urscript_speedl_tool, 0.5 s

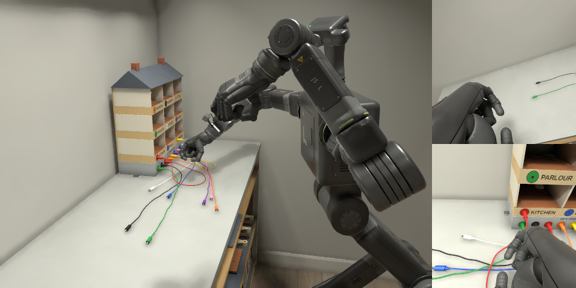R -113 510 1391, -25 85 -47, -85 5 53, 10, tips 17 29 106, 17 65 107, 6 43 74, -10 40 66, -21 40 59. L 43 201 805, 0 96 29, 100 0 -2, 10, tips 17 -29 106, 18 -65 108, 6 -43 74, -10 -40 66, -21 -39 59. Base. Camera 602, 0 30 95, 100 1 0

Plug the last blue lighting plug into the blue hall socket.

speedl(in_tool([0.118, 0.010, 0.171, 0.22, 0.00, -0.48]), a=5) # right
rq_move(228) # right
set_thumb([0.000, 0.000, 0.000]) # right
set_index([0.000, 0.000, 0.000]) # right
set_middle([0.000, 0.000, 0.000]) # right
set_ring([0.000, 0.000, 0.000]) # right
set_little([0.000, 0.000, 0.000]) # right
speedl(in_tool([-0.002, -0.003, 0.001, 0.00, 0.00, 0.00]), a=5) # left
rq_move(227) # left
set_thumb([0.000, 0.000, 0.000]) # left
set_index([0.000, 0.000, 0.000]) # left
set_middle([0.000, 0.000, 0.000]) # left
set_ring([0.000, 0.000, 0.000]) # left
set_little([0.000, 0.000, 0.000]) # left
set_base([0.000, 0.000, 0.000])
